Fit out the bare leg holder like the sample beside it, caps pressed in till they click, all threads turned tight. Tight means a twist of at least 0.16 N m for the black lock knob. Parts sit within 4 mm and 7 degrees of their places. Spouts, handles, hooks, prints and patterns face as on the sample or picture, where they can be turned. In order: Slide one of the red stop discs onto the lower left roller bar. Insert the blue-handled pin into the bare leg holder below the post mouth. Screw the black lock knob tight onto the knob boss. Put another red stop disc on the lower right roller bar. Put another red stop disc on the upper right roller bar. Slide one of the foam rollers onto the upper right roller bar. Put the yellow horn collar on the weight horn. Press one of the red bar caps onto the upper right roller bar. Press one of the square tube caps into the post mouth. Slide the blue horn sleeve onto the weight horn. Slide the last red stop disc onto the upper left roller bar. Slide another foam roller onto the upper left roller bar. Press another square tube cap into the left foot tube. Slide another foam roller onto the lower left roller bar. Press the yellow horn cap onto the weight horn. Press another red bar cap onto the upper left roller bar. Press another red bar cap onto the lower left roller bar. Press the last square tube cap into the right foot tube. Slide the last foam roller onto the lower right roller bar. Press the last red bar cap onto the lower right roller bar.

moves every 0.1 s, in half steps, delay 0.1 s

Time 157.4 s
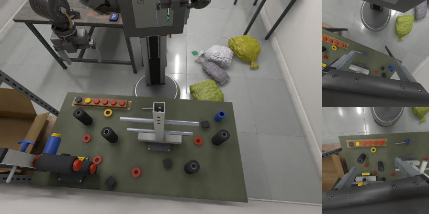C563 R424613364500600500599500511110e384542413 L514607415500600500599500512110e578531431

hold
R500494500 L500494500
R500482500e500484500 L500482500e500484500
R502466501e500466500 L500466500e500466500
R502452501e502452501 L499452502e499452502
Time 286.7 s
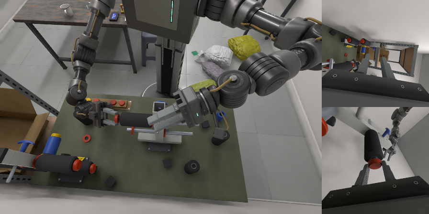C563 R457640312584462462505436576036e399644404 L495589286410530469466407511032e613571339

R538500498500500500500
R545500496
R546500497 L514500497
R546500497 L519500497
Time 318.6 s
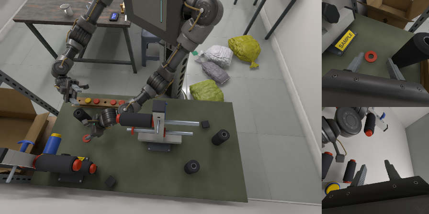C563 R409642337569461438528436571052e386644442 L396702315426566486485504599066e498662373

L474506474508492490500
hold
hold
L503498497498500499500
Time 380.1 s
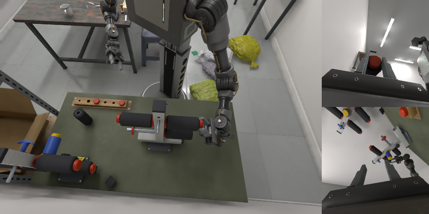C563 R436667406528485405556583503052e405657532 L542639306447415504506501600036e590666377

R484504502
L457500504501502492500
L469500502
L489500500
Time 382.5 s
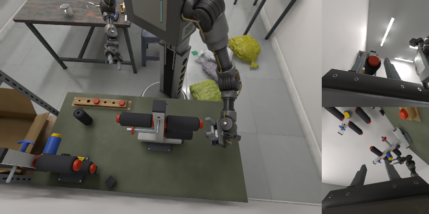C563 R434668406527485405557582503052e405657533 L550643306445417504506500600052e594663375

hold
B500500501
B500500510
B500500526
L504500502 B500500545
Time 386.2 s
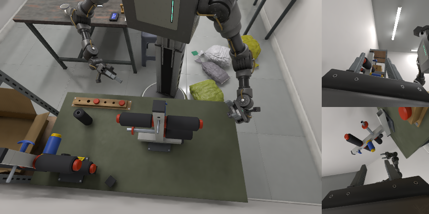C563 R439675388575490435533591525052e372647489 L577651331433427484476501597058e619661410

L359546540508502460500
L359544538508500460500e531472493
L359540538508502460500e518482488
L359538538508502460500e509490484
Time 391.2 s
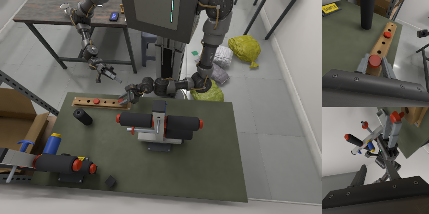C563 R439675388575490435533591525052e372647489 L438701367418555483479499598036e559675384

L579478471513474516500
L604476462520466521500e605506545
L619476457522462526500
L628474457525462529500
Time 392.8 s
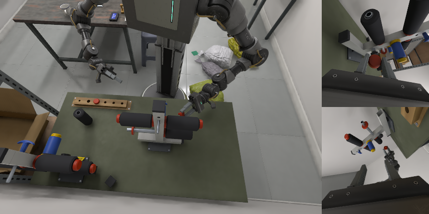C563 R439675388575490435533591525052e372647489 L533680333425506434463414535036e631650412

L586480401520480547500
L557486396516484545500
L534492401513486542500
L514496422510490530500
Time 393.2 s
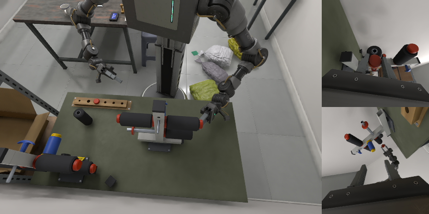C563 R439675388575490435533591525052e372647489 L548676314434491425490403521036e631651411

L502498447507494520500
L500500474
L499500491
hold
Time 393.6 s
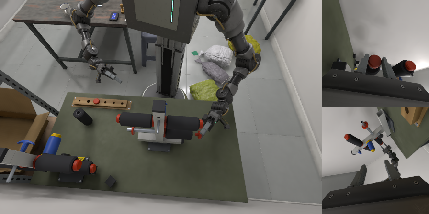C563 R439675388575490435533591525052e372647489 L550676304438486423501401517036e624657407

hold
L496500500
L493500501
L486498503
L480500503
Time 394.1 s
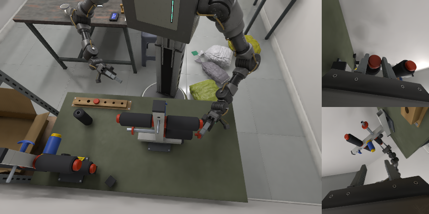C563 R439675388575490435533591525052e372647489 L549676304438486423501401517036e623657407

L473500502
L469500502
L468500504
L469500502
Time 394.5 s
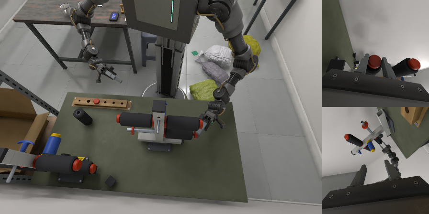C563 R439675388575490435533591525052e372647489 L544676304438486422501401517036e621659406

L470500505
L464500505
L464500505
L464500505
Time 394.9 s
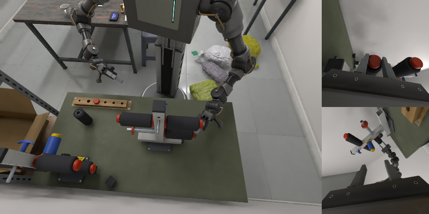C563 R440675388575491435533591525052e372647488 L543676305440485421501402517036e619661407

R490504503
L462500504
hold
R489502500 L473500502
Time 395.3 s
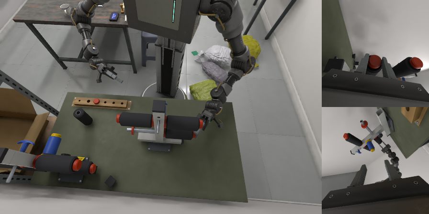C563 R440675388575491435533591525052e372647489 L543676305441485420501402518036e618661407

L491500501
R490502498 L500500500
R496502498 L500500500
L500500500502502501500
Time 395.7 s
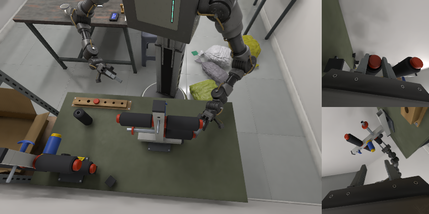C563 R438675388575490435533591525052e372647489 L542676305439485422501402518036e620660406

R503500497 L500500500
R501500498 L503500499
R500500500500498500500
hold
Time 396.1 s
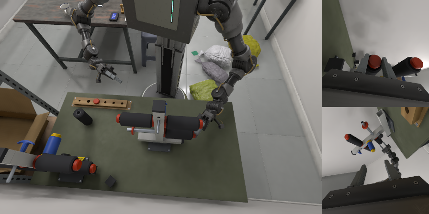C563 R439675388575490435533591525052e372647489 L542676304439486422501401517036e620660406

hold
R492480503493498501500 L504500500500500500516
R480454507484494502500
R464418514472490504500 L502500501
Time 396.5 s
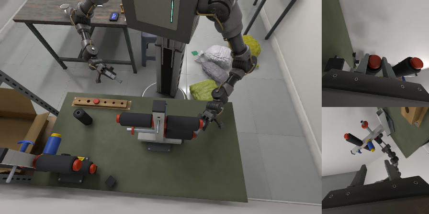C563 R438674388576490436533591524052e371646488 L543676304439486422501401517040e620660406

R451390521463486507500
R443374524455484505500
R440368525453484505500
R442364526450484501500 L507500503
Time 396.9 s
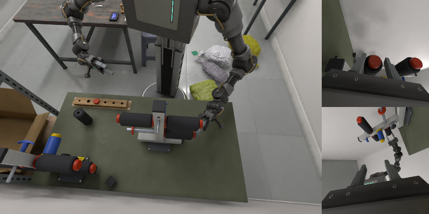C563 R429655391582479446528596505052e364636489 L543676305439486422501401517052e620660406

R442364526451486499500 L517502507
R442364526449488499500 L528502511
R442366526450490497500 L535502514
R440366525450490495500 L531502515
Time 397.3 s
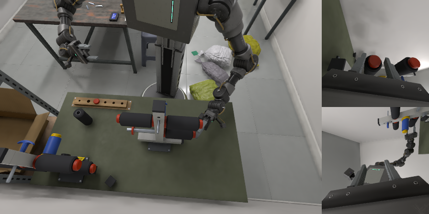C563 R417627396586464464528593475052e358625490 L546676306439486422501401517052e622659408

R437366526449492492500 L523502512
R440370525450494490500
R443378524455494488500 L504500502
R453402520463494489500
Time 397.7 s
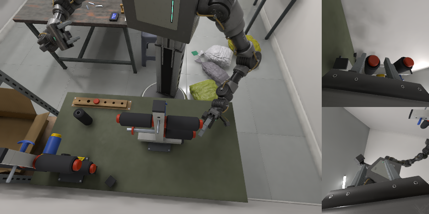C563 R405601402586452484533578447052e358627488 L551676308439486422501401517052e625656410

R466432514473496491500
R483464506
R495486502495500496500
hold
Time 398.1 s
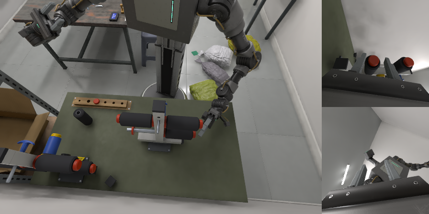C563 R398586404584446496539565434052e361635481 L551676308439486422501401517052e625656410

L500500500
hold
hold
hold
B500500507
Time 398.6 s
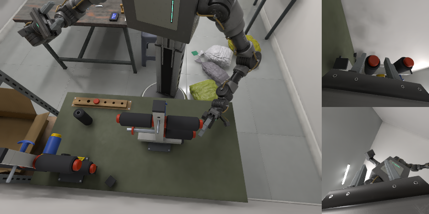C563 R398585405584445496539564434052e362636480 L551676308439486422501401517052e625656410

B500500519
L502500501 B500500534
R502500496 L504502500 B500500546
B500500556
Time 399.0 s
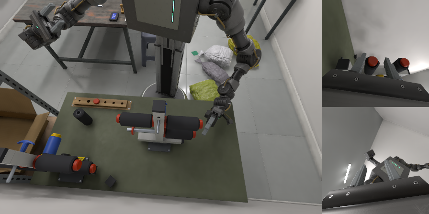C563 R401586399584445500542564436052e361636473 L558676310443486419500401517052e627656416

L504500502 B500500565
B500500572
R502500501 L502500501 B500500576
B500500578
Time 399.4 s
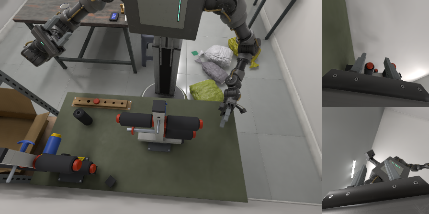C563 R413586380582445516553564445052e361636446 L584676322458486410497401517052e633656438

B500500577
B500500573
B500500568
B500500559
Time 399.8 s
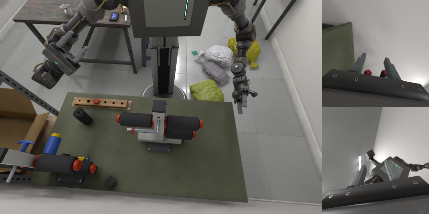C563 R433586361577445534564564458052e367636414 L613676342479486403494401516052e634656467

B500500548
L498498499 B500500536
R497500501 B500500524
hold
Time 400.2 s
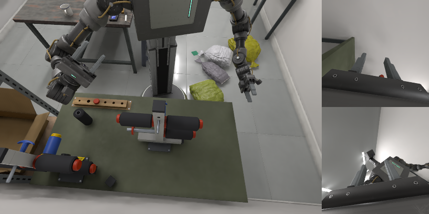C563 R448586351571445545570564468052e375636393 L629676359494486401491401515052e632656485

R496500500 L496500498
hold
hold
hold
